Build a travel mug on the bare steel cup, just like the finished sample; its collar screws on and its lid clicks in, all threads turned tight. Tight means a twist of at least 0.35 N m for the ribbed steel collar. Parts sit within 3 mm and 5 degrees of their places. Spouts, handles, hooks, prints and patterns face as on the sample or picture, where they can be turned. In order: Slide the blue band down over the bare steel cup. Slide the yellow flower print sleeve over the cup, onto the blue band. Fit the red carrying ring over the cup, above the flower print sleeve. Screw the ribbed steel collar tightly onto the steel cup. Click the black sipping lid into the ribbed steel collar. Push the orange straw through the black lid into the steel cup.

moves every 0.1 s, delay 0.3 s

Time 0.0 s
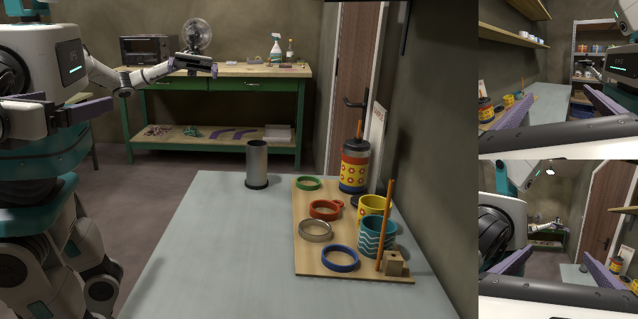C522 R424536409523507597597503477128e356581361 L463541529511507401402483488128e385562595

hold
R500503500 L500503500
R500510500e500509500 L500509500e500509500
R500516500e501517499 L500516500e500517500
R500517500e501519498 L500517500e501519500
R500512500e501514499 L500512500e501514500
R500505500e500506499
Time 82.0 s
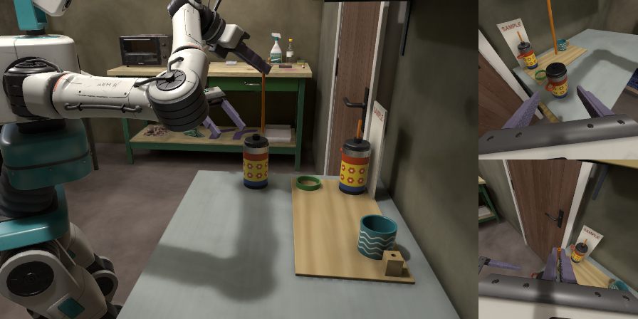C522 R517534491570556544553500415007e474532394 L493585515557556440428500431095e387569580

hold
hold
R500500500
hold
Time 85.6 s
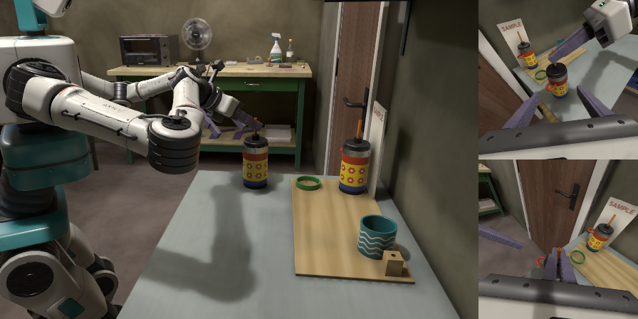C522 R513576497568556547556500417007e471551392 L493585515557556440428500431095e387569581

hold
hold
R498494498500500500540
R495487496500500500540
R489476492500500500540
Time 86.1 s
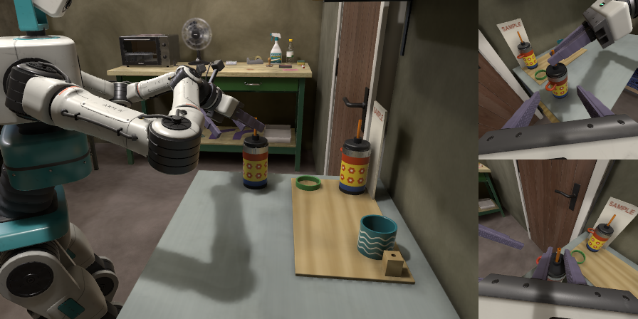C522 R513576497568556547556500417030e471551392 L493585515557556440428500431095e387569581

R485467489500500500540
R483463488500500500540e501480496
R484464489
R488474492
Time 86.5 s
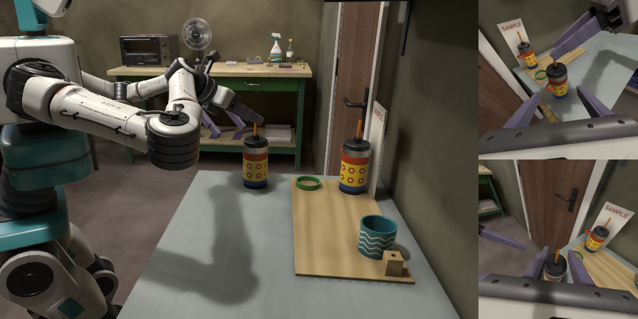C522 R510568494569556547556500417060e471549391 L493585515557556440428500431095e387569581

R493485495
R497493498
R499497500
R500499500
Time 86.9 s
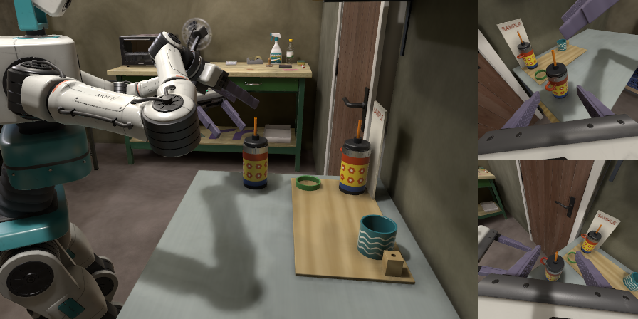C522 R504555490568556547556500417089e472541389 L493585515557556440428500431095e387569580

hold
hold
hold
hold
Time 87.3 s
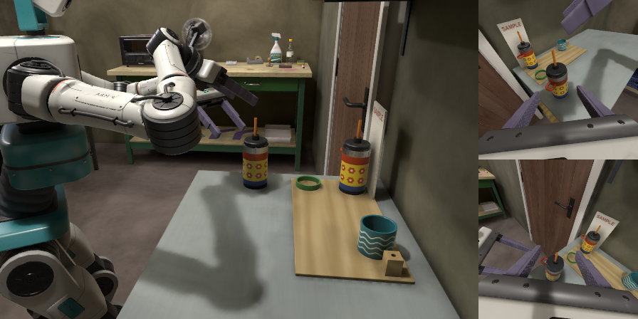C522 R503553490568556547556500417089e472540389 L493585515557556440428500431095e387569580

hold
hold
hold
hold
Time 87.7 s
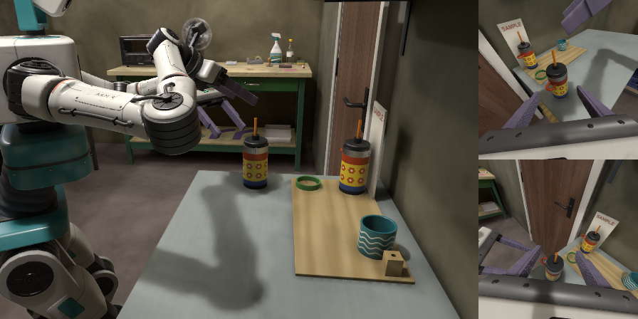C522 R503553490568556547556500417089e472540389 L493585515557556440428500431095e387569580

hold
hold
hold
hold
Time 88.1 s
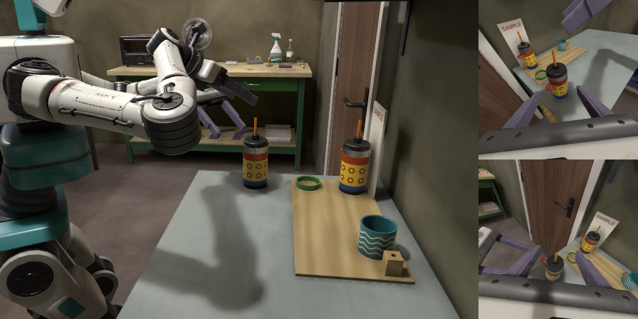C522 R503553490569556547556500417089e472540389 L493585515557556440428500431095e387569580

done
